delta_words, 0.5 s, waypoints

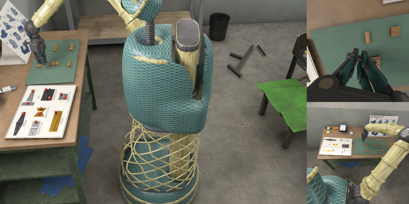R -698 1128 1641, 0 100 1, 35 -1 94, 8. Base. Camera 1208, 0 67 74, 100 0 0

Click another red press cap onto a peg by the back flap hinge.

R right 27 near 179 tipnear 1 ccw 24 close 4
